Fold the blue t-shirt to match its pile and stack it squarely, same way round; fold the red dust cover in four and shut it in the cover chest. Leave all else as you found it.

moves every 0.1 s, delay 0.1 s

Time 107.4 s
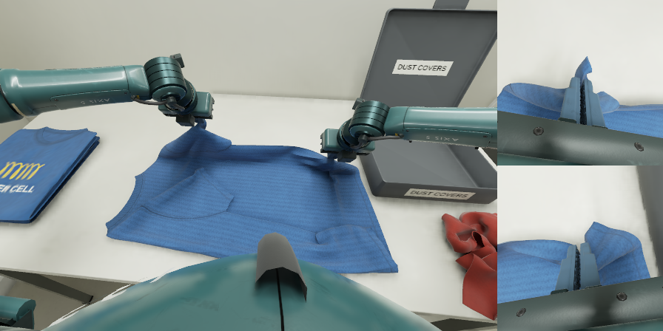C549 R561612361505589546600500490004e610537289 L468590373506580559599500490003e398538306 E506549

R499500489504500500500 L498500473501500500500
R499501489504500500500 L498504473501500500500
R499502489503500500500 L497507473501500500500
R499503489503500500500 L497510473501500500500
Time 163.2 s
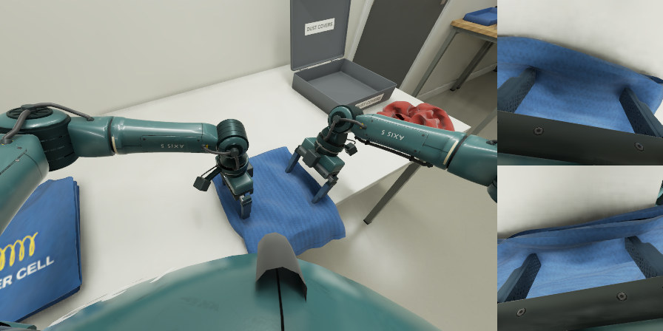C548 R538626345466592482549501413110e598558295 L492627334500600500453500588110e422556315 E506549

L500503501 B500496504
L500502501499501500500 B499496504
R502505499500501499500 L500502501 B499496505
L499503502500501500500 B499495506
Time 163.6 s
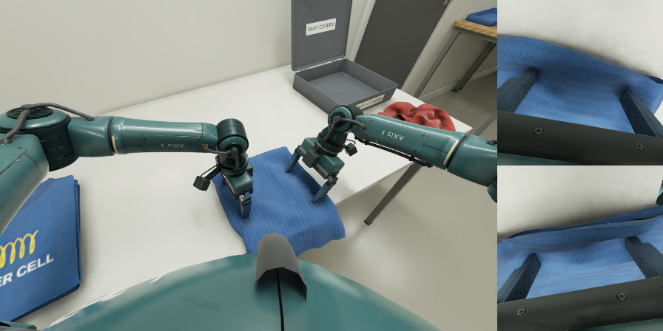C548 R538626345466592482548501412109e598558295 L492627334500600500453500588110e422556315 E506549

R501505499499501499500 L499503502 B499494506
R501505499499502499500 L499502502500502501500 B499493507
R501505499499502499500 L499502503 B499493508
R501505499499502499500 L499503503500502500500 B498492509
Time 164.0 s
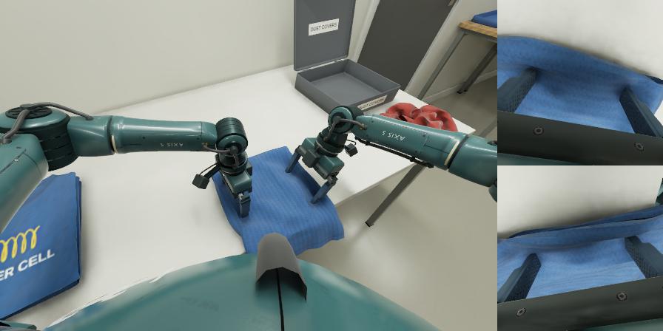C548 R538626345466592484546501411109e599558295 L492627335499600500455500589110e422556315 E506549

R501505499499502499500 L499503503500502500500 B498491510
R501505499499502499500 L499502503500502500500 B498491511
R501505499499502499500 L499503503500502500500 B499490511
R501505499499502499500 L498503504500502500500 B499489511
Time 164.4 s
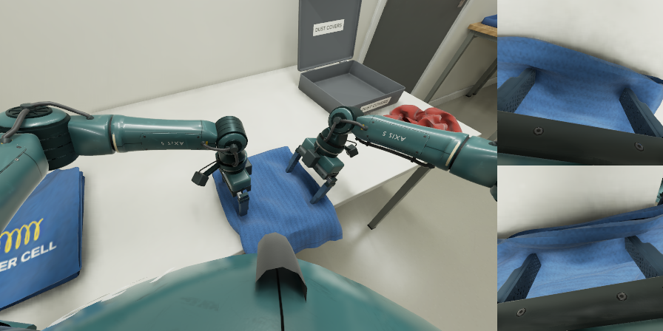C548 R537626345465592484544501410109e599558295 L491627336499600500457500590110e421556315 E506549

R501505499499503500500 L499503504499503500500 B498489512
R501505499499503500500 L499502505499503500500 B498488513
R500505499499503499500 L499502505500503500500 B498487514
R501505499499503499500 L499503505500503500500 B498487515
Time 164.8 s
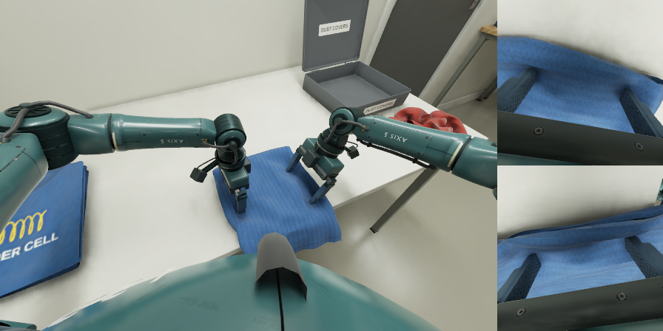C548 R537626345464592486540501408109e600558294 L491627338500600499461500592110e422556315 E506549

R501505499500503499500 L499503505500503500500 B497487515
R500505499500503499500 L498502505500503500500 B497486515
R500505499499503499500 L499502505500503501500 B498485516
R500505499499504499500 L499503506500504500500 B498485517
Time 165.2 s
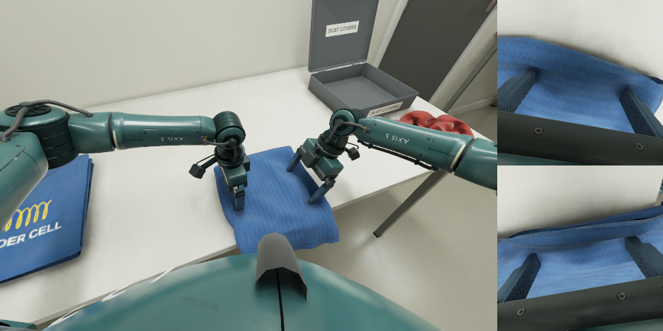C548 R537626345464592488536502407109e600558294 L490626340500600500465500594110e422555315 E506549

R501505499499504499500 L499503506500504500500 B497485517
R500505499499503499500 L498502505500503500500 B497484517
R500505499499503499500 L498503506500503500500 B497484517
R500505499499504500500 L499503506500504500500 B498484517
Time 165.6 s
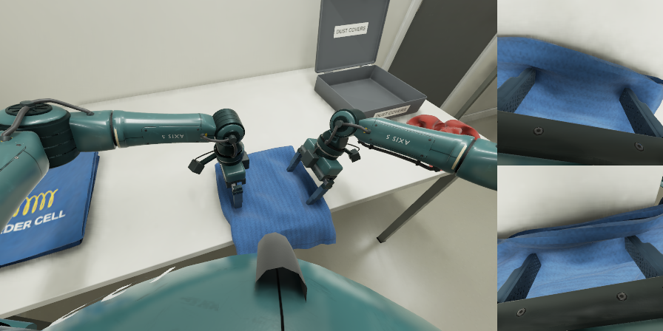C548 R537626345464593489531501405109e601558293 L490626343500600500470500595110e422555316 E506549

R501505498499504500500 L499502506500504500500 B498484518
R501505499499504499500 L499503506500504500500 B497483518
R500505499499504499500 L499503506500504500500 B497483518
R500505499499504499500 L499502506500504501500 B497483519
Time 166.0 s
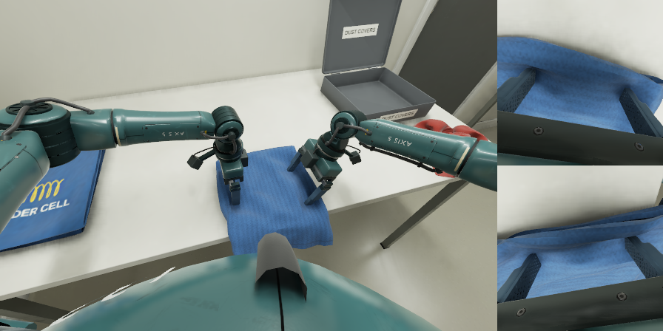C548 R536626345463592491526501403109e602558293 L489627345500600500475500597110e422555316 E506549

R501505499499504499500 L500503506499504501500 B497483519
R501505499499504499500 L500503506499504500500 B497483519
R500505499499504499500 L500502506500504500500 B497483519
R500505499499503499500 L499503506500504500500 B497483519
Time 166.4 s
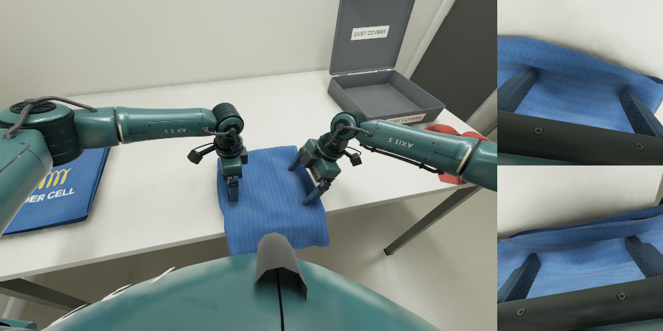C548 R536626345462592493520501402109e602558292 L489627348499600500481500598110e424555316 E506549

R500505499499503500500 L499503506500504500500 B498483518
R500505499499504500500 L500502506500504500500 B498483518
R500505499499504499500 L500503507500504500500 B497483518
R501505499499504499500 L500503507500504500500 B497483518
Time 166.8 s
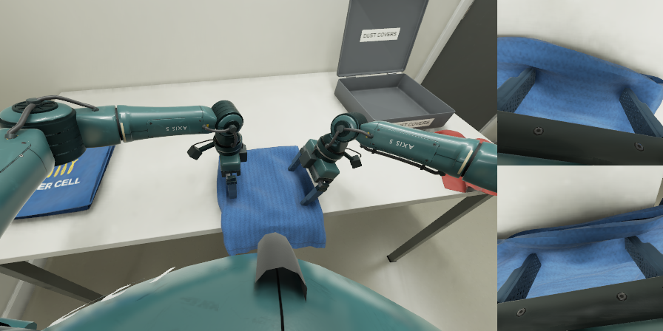C548 R535626345462592495515501401109e603558292 L489627351500600500487500599110e424555316 E506549

R501505499499504499500 L500502506500503500500 B497484518
R500505499499504499500 L500502506500503500500 B497484518
R500505499499503499500 L501503506500504500500 B497484517
R500505499499503500500 L501503505500504500500 B498485517
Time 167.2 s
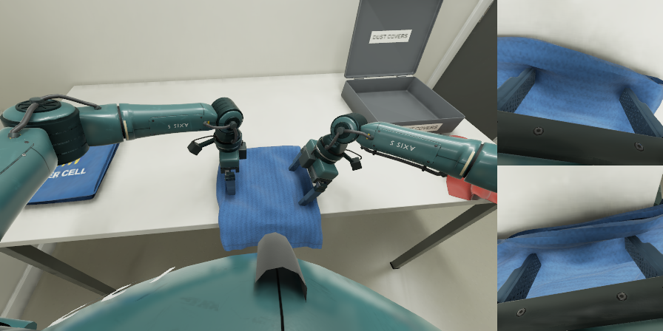C548 R535626346462592498509501400109e603558291 L489627353500600500491500600110e426554317 E506549

R500505499499503500500 L501503505499503500500 B498485516
R500505499499503499500 L500502505499503500500 B498485516
R501505499499503499500 L500502505500503501500 B498486515
R501505499499503499500 L501503505500504500500 B498487515
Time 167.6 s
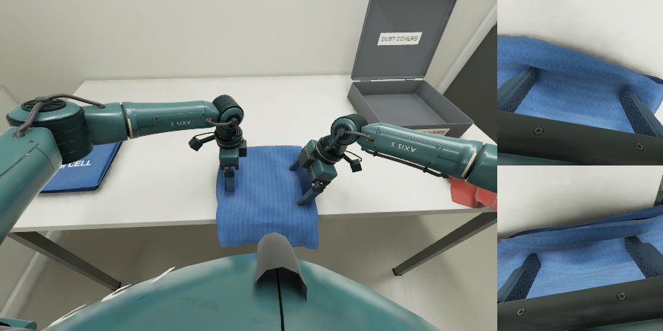C548 R535626346461592499504501400109e604558291 L489627356500600500496500600110e427554317 E506549

R501505499499503499500 L501503505500503500500 B497487514
R501505499499503499500 L501502505500503500500 B497487514
R501505499499503499500 L501502504500503500500 B498488514
R500505499499503499500 L501503504500503500500 B499489513
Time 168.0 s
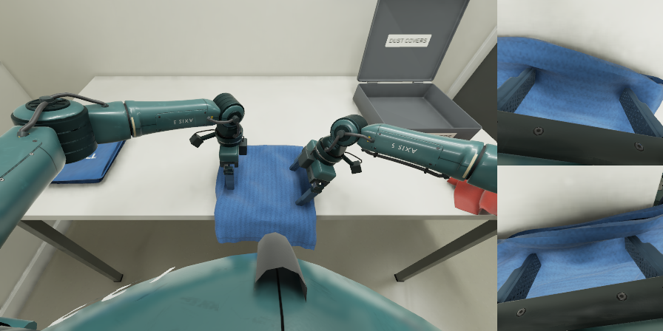C548 R534626346462592501500501400109e604558291 L489627358499600500501500600110e429554317 E506549

L500503504 B498489512
R500505499499502500500 L500502504500502500500 B498489511
R500505499499502500500 L501502504500502500500 B498490510
R501505499499502499500 L501503503499502500500 B499491510
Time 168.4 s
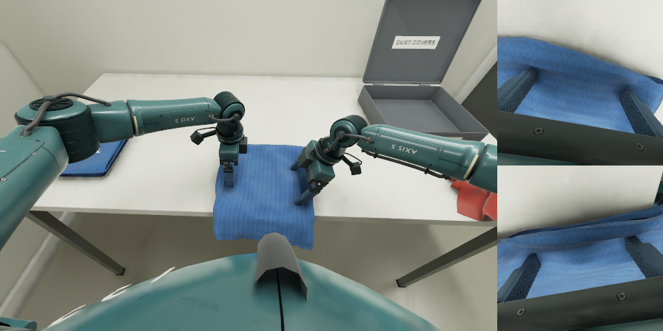C548 R534626346462592503496501400109e604558291 L489626360500600500505500600110e430554318 E506549

R501505499499502499500 L501503503499502500500 B499492509
L501503503500502500500 B499493508
R501505499499502500500 L500502502500502500500 B498493507
L500502502 B499494507
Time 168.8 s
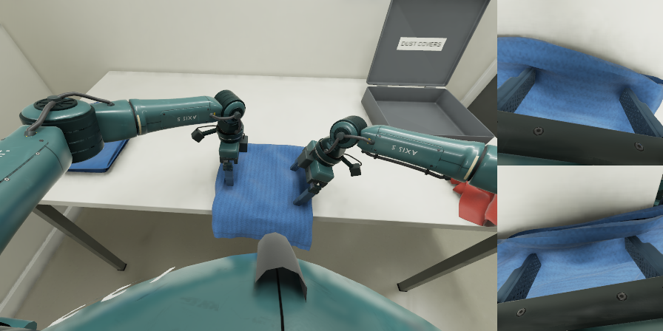C548 R534626346462592503494501400109e604558291 L489627361500600500508500600110e431554318 E506549

R501505499499501499500 L501503502500501500500 B499495506
L501503502500501500500 B499496505
R501505499499501499500 B499496504
R501505499 L500502501500501500500 B500497503
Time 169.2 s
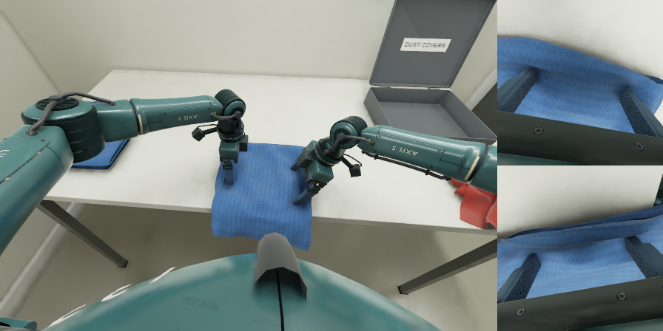C548 R534626346462592504492501400109e605558290 L490627362500600500509500600110e432554318 E506549

B500498502
B500499502
hold
hold
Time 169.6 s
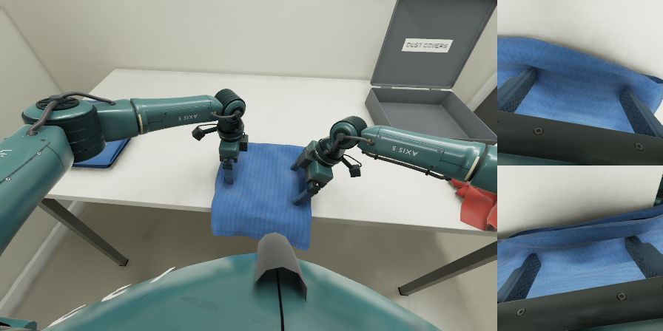C548 R534626346462592505491501400109e605558290 L490627362500600500510500599110e432554318 E506549

hold
R500501501500500500500 L500501501
hold
R500502500 L500501500
hold
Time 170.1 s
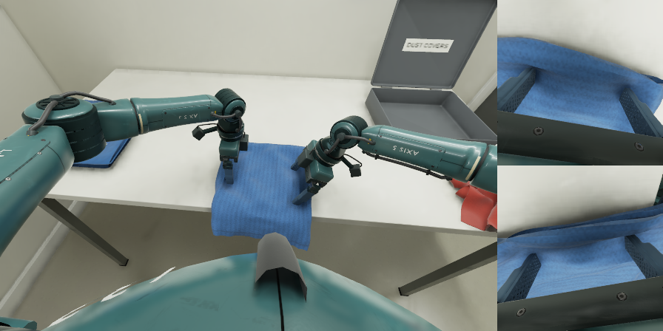C548 R534626346462592505491501400109e605558290 L490626362500600500510500599110e432554318 E506549

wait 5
R501499500
R503496499500501500500
R505491499500502501500
R506487499500503501500
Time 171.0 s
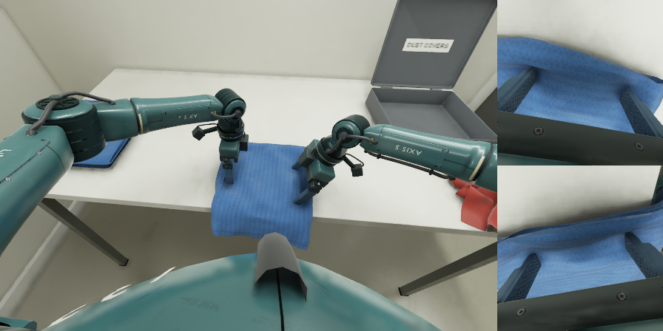C549 R535625345461592505490501401110e606557290 L490626362500600500510500599110e432554318 E506549

R507483497500504501500
R509481496500505502500
R509480495500505502500
R510481493500505503500
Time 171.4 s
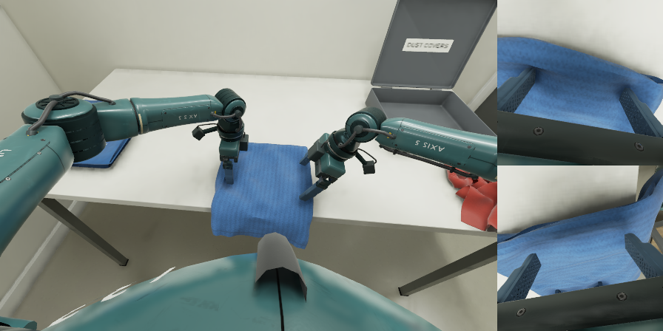C549 R538617344460591508483501401110e610554287 L490626362500600500510500599110e432554318 E506549

R510486492499506503500
R509491491499507504500
R508496488499507507500
R509498485498508509500
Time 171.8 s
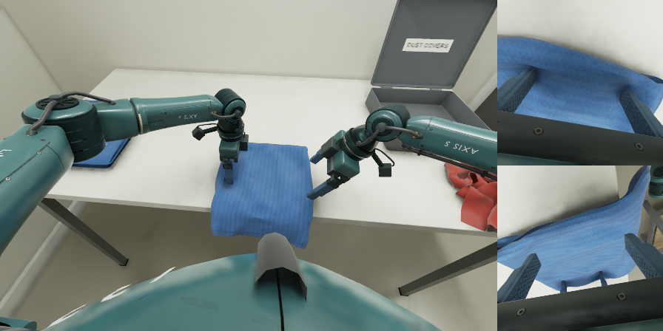C549 R542611340455589511474499404110e617552281 L490626362500600500510500599110e432554318 E506549

R509499481498508510500
R509499479499508510500
R508499477498508511500
R508499475498508511500
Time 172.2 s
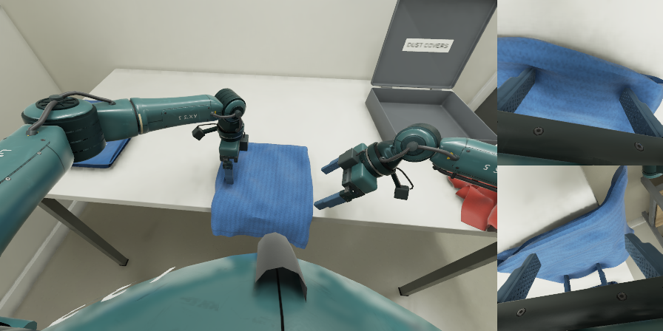C549 R546611332444581516462492408110e625553269 L490626362500600500510500599110e432554318 E506549

R508499474498509510500
R507499474498509510500
R506499476498508510500
R505500477498508511500
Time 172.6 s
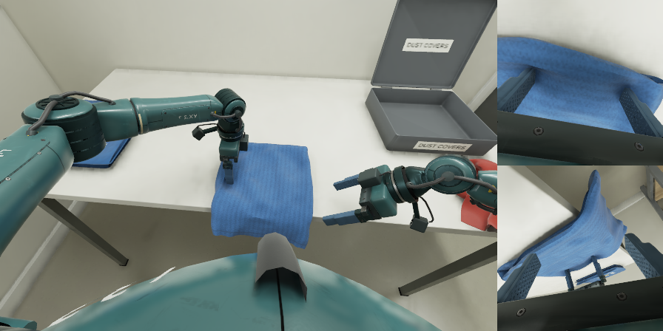C549 R550610320435572522452483414110e631552254 L490626362500600500510500599110e432554318 E506549

R503500479498508511500
R502500482498508511500
R501500486498508510500
R500502490498507509500
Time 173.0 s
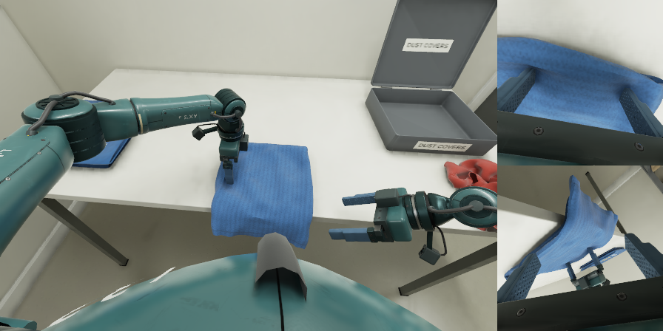C549 R551610312427562529445472421110e634549242 L490626362500600500510500599110e432554318 E506549

R498504491499507509500
R497507492499507509500
R496510492498507509500
R496513494498507509500
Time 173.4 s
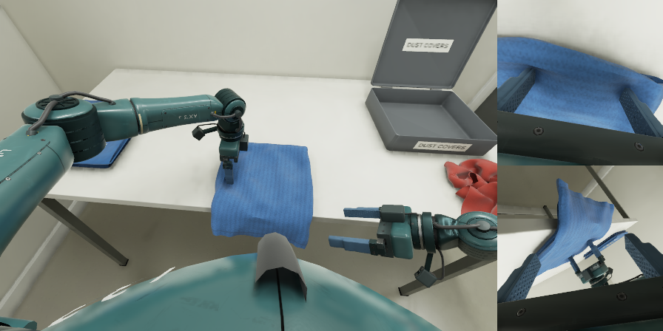C548 R550613308423552536441463428110e635549237 L490626362500600500510500599110e432554318 E506549

R495516494499507510500
R494517495499507509500
R494516497499507508500
R494515498499507507500
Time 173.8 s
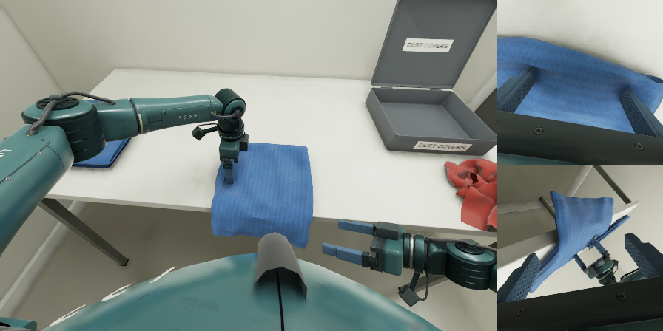C548 R548620305421542544440453435110e634555235 L490626362500600500510500599110e432554318 E506549

R495513498499505506500
R495511499499504505500
R496508500500503504500
R498506500500502502500
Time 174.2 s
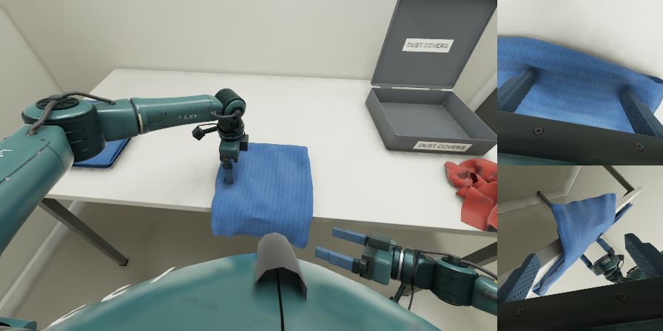C549 R546626305421536549439447441110e631563232 L490626362500600500510500599110e432554318 E506549

R499503500
hold
hold
R500500500500500500460
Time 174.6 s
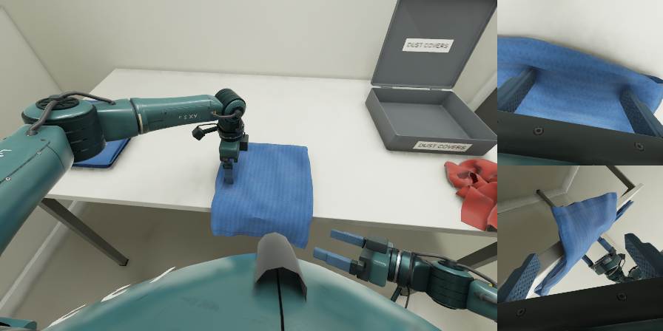C549 R545627305421535550439446441110e631565231 L490626362500600500510500599110e432554318 E506549

R500501501500500500460
R500503503500500500460
R500504504500500500460
R500504504
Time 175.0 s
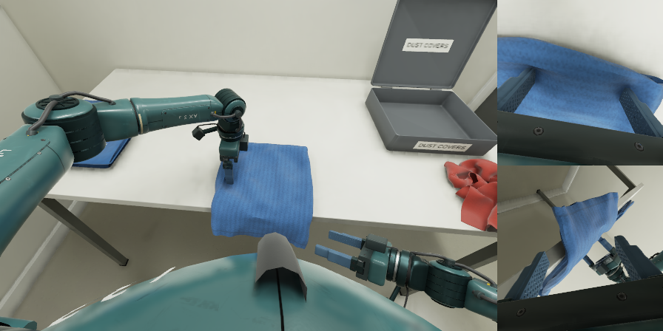C549 R546628306421535550439446441081e630566231 L490626362500600500510500599110e432554318 E506549

R499504504
R499504504501501500500
R500504504
R500504503
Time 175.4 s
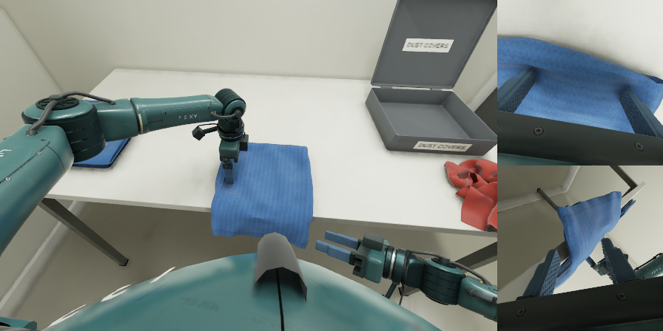C549 R545629307421535551439447441055e630568232 L490626362500600500510500599110e432554318 E506549

R499504504
R499505504
R499504504501500500500
R499503504
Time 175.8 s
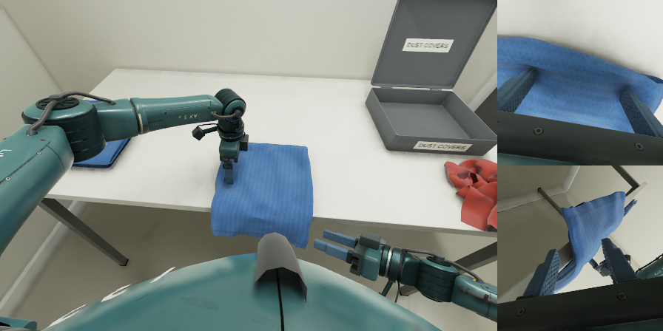C549 R545631309421535551439447441055e629570233 L490626362500600500510500599110e432554318 E506549

R499504504
R498504504501500500500
R497503504
R497503504
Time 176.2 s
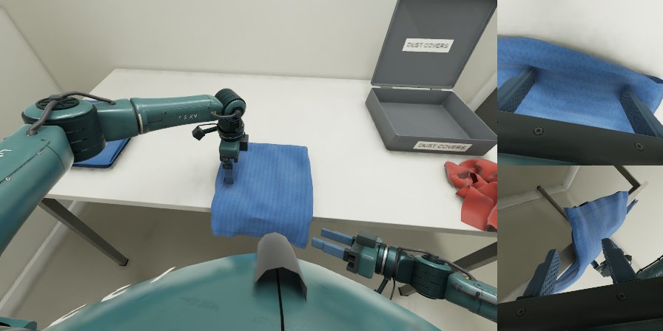C549 R544633311421534551439448440055e627572234 L490626362500600500510500599110e432554318 E506549

R496503504
R495502502
R495501502
R495501502
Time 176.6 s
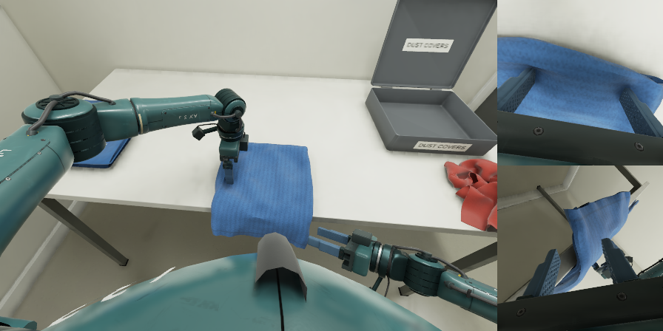C549 R542634312421534551439448440055e626574235 L490626362500600500510500599110e432554318 E506549

R495501501
R494500501
R494500501
R495501501
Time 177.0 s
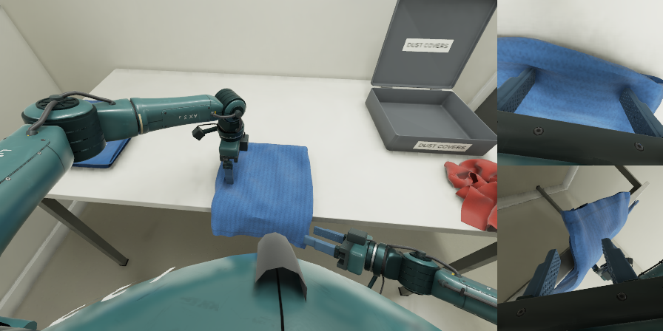C549 R540634313421534551439448440055e626576236 L490626362500600500510500599110e432554318 E506549

R495501501
R494500501
R494499501
R494500501
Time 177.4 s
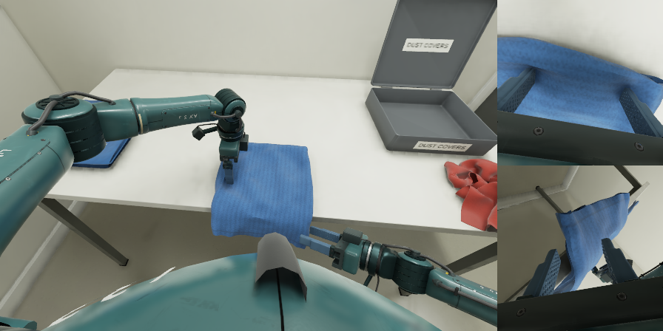C549 R537634313421534551439448440055e625577237 L490626362500600500510500599110e432554318 E506549

R495501501
R495500501
R495500501
R494500501
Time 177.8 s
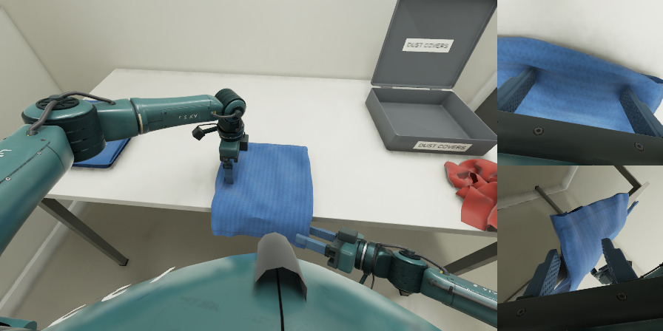C549 R535634313421534551439448440055e624578238 L490626362500600500510500599110e432554318 E506549

R494500501
R495500501
R495500501
R494500500
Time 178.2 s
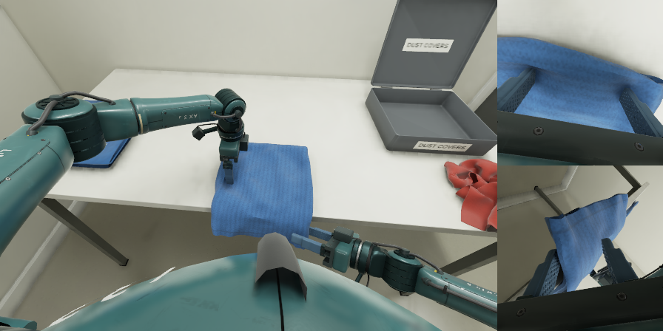C549 R533634314421534551439448440055e623579239 L490626362500600500510500599110e432554318 E506549

R494500500
R495500501
R494500501
R494500500
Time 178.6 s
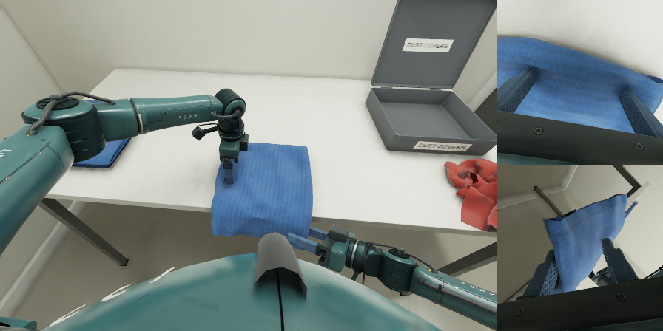C549 R530634314421534551439448440055e622580240 L490626362500600500510500599110e432554318 E506549

R494500500
R496500501
R497500501
R498500500
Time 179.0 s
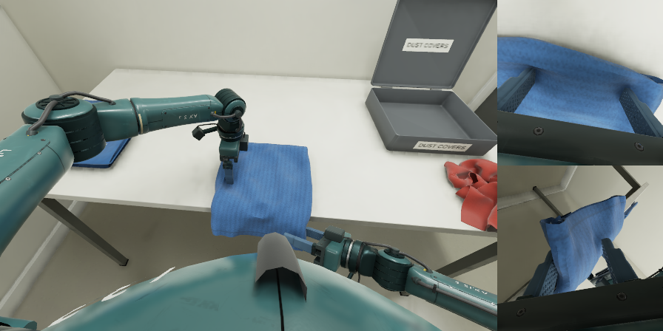C549 R528634314421534551439448440055e621581241 L490626362500600500510500599110e432554318 E506549

hold
hold
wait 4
R499499502
R498499503501500500500
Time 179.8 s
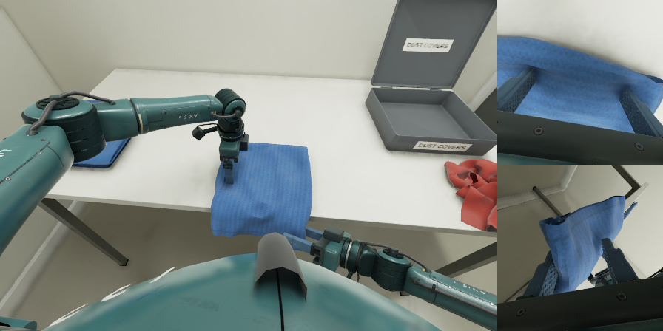C549 R528634314421534551439448440055e621582241 L490626362500600500510500599110e432554318 E506549

R497498503
R496498503
R496498504
R497499503
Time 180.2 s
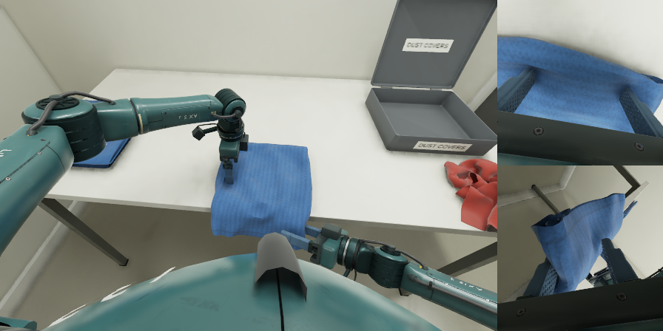C549 R526633315421533551439448440055e621582242 L490626362500600500510500599110e432554318 E506549

R499499502
hold
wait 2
R500500500500500500460
R500500500500500500460
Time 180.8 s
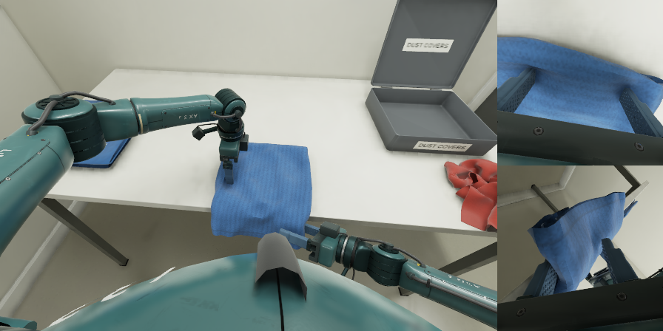C549 R526633316421533552439449440055e621582243 L490626362500600500510500599110e432554318 E506549

R500500500500500500460
R500500500500500500460
hold
hold
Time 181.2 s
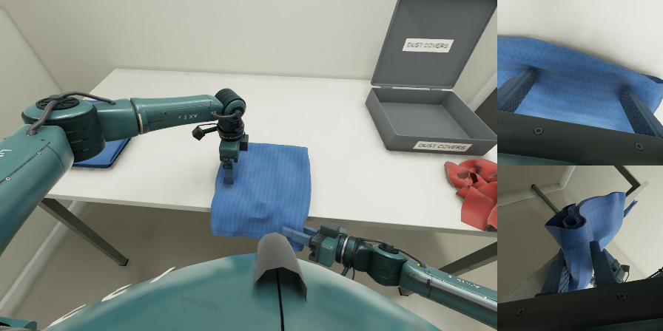C549 R526633316421533552439449440022e621582243 L490626362500600500510500599110e432554318 E506549

hold
hold
hold
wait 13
L499499500
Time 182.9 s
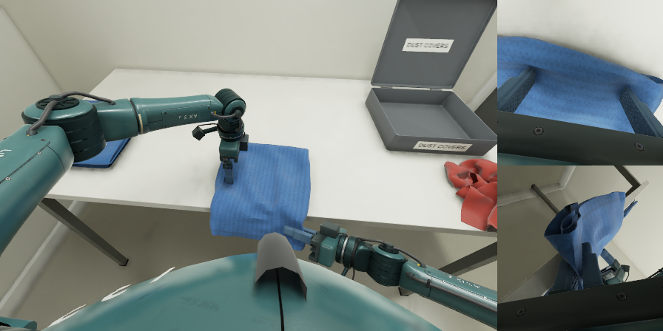C549 R526633316421533552439449440007e621582243 L490626362500600500510500599110e432554318 E506549

L498496500500499499500
L497492499500498499500
L497488498500498499500
L497484498500497498500
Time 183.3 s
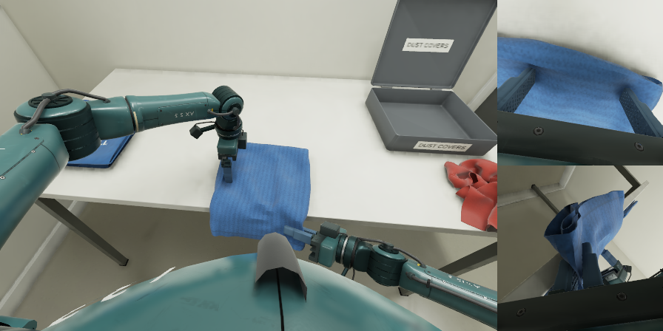C549 R526633316421533552439449440007e621582243 L489624362501600500509500600110e430553318 E506549

L495482497500496498500
L494481496500496498500
L494481494499496497500
L493484493499495496500
